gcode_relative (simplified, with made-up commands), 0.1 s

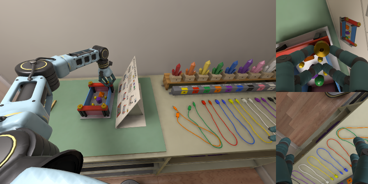R 431 -339 274, 0 0 -100, 24 97 0, 112, tips 19 -66 131, 19 66 131, -19 66 131, -19 -66 131. L 538 473 117, -1 0 -100, 15 -99 0, 23, tips 19 19 130, 19 -20 131, -19 -6 126, -19 7 127. Base. Head 27 45. Camera 125 37 604, 63 32 -71, 45 -89 0

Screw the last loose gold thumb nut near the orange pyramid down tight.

T2 G91 G1 X1.5 Y3.5 Z0.0 A0.0 B0.0 C-12.0 S7.7
